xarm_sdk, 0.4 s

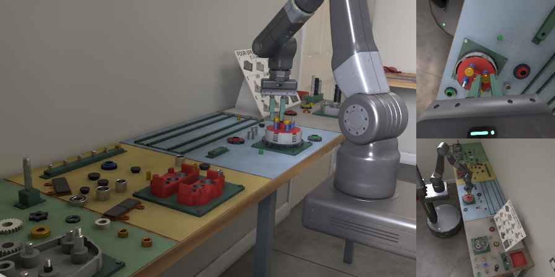R 412 -237 951, 0 0 -100, 86 51 0, 19. Base. Camera -184 1099 1283, 52 -81 -27, -84 -55 3
arm.set_servo_cartesian([412.0, -237.0, 951.1, -179.9, 0.2, 120.9])
arm.set_gripper_position(147)
base.move(0.0, 0.0, 0.0)

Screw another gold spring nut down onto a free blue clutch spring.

arm.set_servo_cartesian([411.8, -237.5, 951.4, -180.1, -0.2, 65.9])
arm.set_gripper_position(1)
base.move(0.0, -0.2, 0.0)
